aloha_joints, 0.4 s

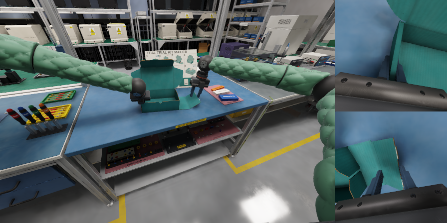R joints 95 54 -94 100 99 -83 46, 799 -293 55, 0 16 -99, 0 -99 -16, 41. L joints 116 29 -126 113 62 -58 95, 808 61 29, 59 0 -81, 0 -100 0, 10. Torso joints 468. Base. Head -8 38. Camera 146 -15 459, 78 -11 -62, -14 -99 0
[2.025, 0.508, -2.193, 1.980, 1.074, -1.013, 1.666, 0.09, 1.666, 0.943, -1.642, 1.749, 1.730, -1.442, 0.797, 0.38, 0.468, 0.000, 0.000, 0.000, -0.139, 0.663]

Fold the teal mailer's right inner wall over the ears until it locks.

[2.018, 0.504, -2.196, 1.985, 1.028, -1.016, 1.697, 0.08, 1.671, 0.931, -1.593, 1.754, 1.830, -1.379, 0.808, 0.36, 0.465, 0.000, 0.000, 0.000, -0.138, 0.663]
